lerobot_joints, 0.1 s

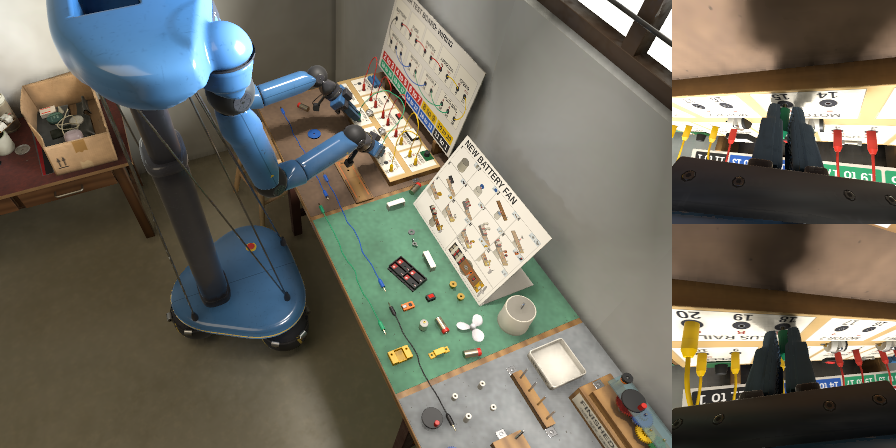R joints -17 5 90 7 -55 -12, 581 -42 53, 58 28 -76, -44 90 0, 10. L joints 2 2 93 21 -60 -32, 580 165 52, 58 -28 -76, 44 90 0, 10. Torso joints 729. Base. Camera -54 -1194 1339, 23 56 -80, 93 -37 0
{"right_j1.pos": -16.6, "right_j2.pos": 5.0, "right_j3.pos": 89.9, "right_j4.pos": 7.4, "right_j5.pos": -55.1, "right_j6.pos": -11.7, "right_grip.pos": 11, "left_j1.pos": 2.0, "left_j2.pos": 2.3, "left_j3.pos": 92.9, "left_j4.pos": 20.6, "left_j5.pos": -60.0, "left_j6.pos": -32.4, "left_grip.pos": 11, "t1.pos": 728.9, "forward.pos": 0.0, "left.pos": 0.0, "turn_left.pos": 0.0}

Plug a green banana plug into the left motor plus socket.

{"right_j1.pos": -16.5, "right_j2.pos": 5.9, "right_j3.pos": 87.0, "right_j4.pos": 7.4, "right_j5.pos": -54.6, "right_j6.pos": -11.8, "right_grip.pos": 0, "left_j1.pos": 1.6, "left_j2.pos": 3.0, "left_j3.pos": 90.2, "left_j4.pos": 19.5, "left_j5.pos": -59.3, "left_j6.pos": -32.3, "left_grip.pos": 0, "t1.pos": 728.5, "forward.pos": 0.0, "left.pos": 0.1, "turn_left.pos": 0.0}
